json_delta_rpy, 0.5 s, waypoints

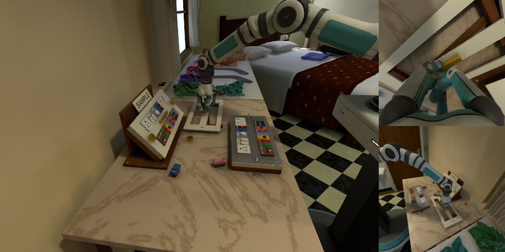R 632 -392 822, 0 0 -100, 100 -2 0, 13, tips 0 -8 148, -20 7 90, 10 15 150, -9 15 150, 14 4 117. Base. Camera 541 583 1294, 17 -84 -51, -99 -17 -5

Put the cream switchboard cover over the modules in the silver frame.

{"arm": {"position": {"x": -7.3, "y": 8.0, "z": 25.6}, "rotation": {"roll": 0.0, "pitch": 0.1, "yaw": 0.0}, "grip": 0.00, "thumb": {"thumb_x": 0.0, "thumb_y": 15.1, "thumb_z": -10.1}, "index": {"index_x": 0.5, "index_y": -0.6, "index_z": 2.4}, "middle": {"middle_x": -6.9, "middle_y": -12.4, "middle_z": -5.4}, "ring": {"ring_x": 6.1, "ring_y": -11.1, "ring_z": -5.4}, "little": {"little_x": 2.7, "little_y": 1.1, "little_z": -3.7}}, "base": {"forward": 0.1, "left": 0.0, "turn_left": 0.0}}
